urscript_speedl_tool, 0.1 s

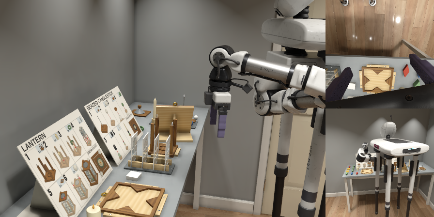R 183 355 1018, 0 100 0, 5 0 -100, 110. Base. Camera 672, 1 28 96, 100 -3 0

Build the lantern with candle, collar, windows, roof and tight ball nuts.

speedl(in_tool([0.000, 0.000, 0.000, 0.00, 0.00, 0.00]), a=5)
rq_move(0)
set_base([0.193, -0.006, 0.21])
